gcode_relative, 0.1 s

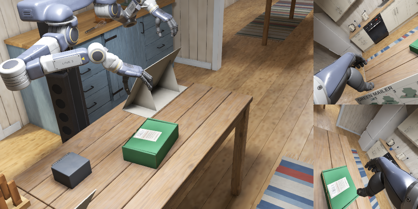R 410 -241 334, 15 9 -98, 85 49 17, 72, tips 15 3 124, 21 91 126, 4 90 126, -13 91 121, -28 92 108. L 391 257 400, 15 -3 -99, -96 23 -15, 63, tips 15 -8 124, 21 -86 125, 4 -85 125, -12 -86 122, -28 -88 109. Base. Camera 876 -1358 959, -29 81 -50, 95 30 -6

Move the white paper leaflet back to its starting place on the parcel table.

T1 G91 G1 X-0.3 Y0.0 Z0.1 A0.0 B0.0 C0.0 S72.1
T2 G91 G1 X-0.2 Y0.4 Z0.6 A-0.2 B-0.5 C0.0 S62.7
